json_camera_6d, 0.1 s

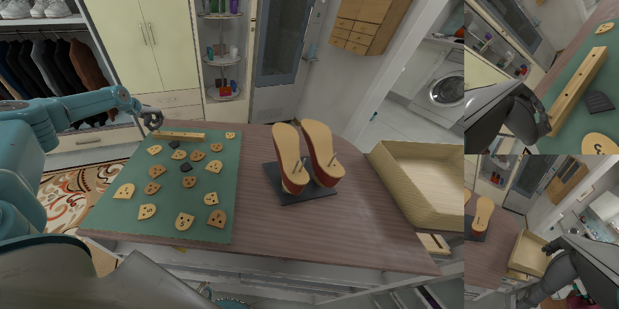R 500 27 127, 0 71 70, 45 -63 64, 96, tips 15 -12 123, 21 106 124, 4 106 125. L -336 -118 760, 0 71 70, -37 66 -66, 0, tips 18 -36 107, 19 -54 109, 6 -43 74. Base. Head 27 45. Camera 511, 0 -71 -70
{"right": {"position": [0.500, 0.027, 0.127], "rotation": [-0.894, -0.315, 0.319, 0.448, -0.627, 0.637], "gripper": 0.096, "thumb": [0.015, -0.012, 0.123], "index": [0.021, 0.106, 0.124], "middle": [0.004, 0.106, 0.125]}, "left": {"position": [-0.336, -0.118, 0.760], "rotation": [0.930, 0.259, -0.259, -0.367, 0.655, -0.661], "gripper": 0.000, "thumb": [0.018, -0.036, 0.107], "index": [0.019, -0.054, 0.109], "middle": [0.006, -0.043, 0.074]}, "base": [0.000, 0.000, 0.000], "head": [0.463, 0.778]}

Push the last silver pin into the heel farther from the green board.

{"right": {"position": [0.500, 0.027, 0.127], "rotation": [-0.894, -0.315, 0.319, 0.448, -0.627, 0.637], "gripper": 0.096, "thumb": [0.015, -0.012, 0.123], "index": [0.021, 0.106, 0.124], "middle": [0.004, 0.106, 0.125]}, "left": {"position": [-0.336, -0.121, 0.758], "rotation": [0.930, 0.259, -0.259, -0.367, 0.655, -0.661], "gripper": 0.000, "thumb": [0.019, -0.038, 0.105], "index": [0.020, -0.050, 0.105], "middle": [0.006, -0.043, 0.072]}, "base": [0.000, 0.000, 0.000], "head": [0.461, 0.777]}
